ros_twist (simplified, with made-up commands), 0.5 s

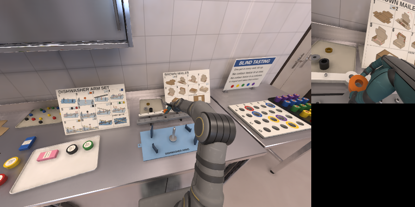R 623 -62 79, 24 43 -87, 88 -48 0, 21, tips 13 15 104, 13 61 105, 6 37 55. Base. Camera 25 141 624, 78 -16 -61, -20 -98 0

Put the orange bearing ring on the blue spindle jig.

twist: {linear: {x: -0.158, y: -0.025, z: 0.018}, angular: {x: 0.00, y: 0.00, z: 0.88}}
gripper: {position: 0.007}
thumb: {thumb_x: 0.000, thumb_y: 0.005, thumb_z: 0.000}
index: {index_x: 0.001, index_y: -0.005, index_z: -0.001}
middle: {middle_x: 0.000, middle_y: 0.002, middle_z: -0.004}
cmd_vel: {linear: {x: 0.000, y: 0.000}, angular: {z: 0.000}}
